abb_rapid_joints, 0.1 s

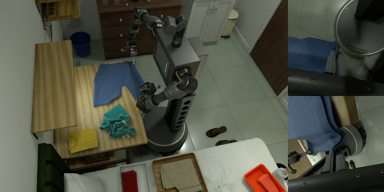R joints 16 77 -92 82 -6 36 -75, 187 -488 750, 9 66 -75, -16 -73 -66, 3. L joints 40 -10 -120 85 -46 -40 -5, 138 -107 696, -12 -25 -96, -4 97 -25, 5. Torso joints 838. Base. Camera 634 982 2429, -21 -53 -82, -95 30 5
T_ROB_R: MoveAbsJ [16.1,76.6,-92.4,81.6,-5.7,36.3,-74.8], vmax, fine, tool0;
T_ROB_R: g_MoveTo 3.1;
T_ROB_L: MoveAbsJ [40.5,-10.0,-120.4,85.1,-45.6,-40.0,-4.5], vmax, fine, tool0;
T_ROB_L: g_MoveTo 4.7;
Set_torso [837.9];
Set_base [0.0,0.0,0.0];

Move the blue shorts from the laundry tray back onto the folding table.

T_ROB_R: MoveAbsJ [16.6,76.5,-92.6,80.7,-6.8,37.8,-75.2], vmax, fine, tool0;
T_ROB_R: g_MoveTo 15.1;
T_ROB_L: MoveAbsJ [40.4,-10.5,-120.3,85.1,-46.6,-40.7,-3.7], vmax, fine, tool0;
T_ROB_L: g_MoveTo 16.7;
Set_base [-0.1,0.0,0.0];
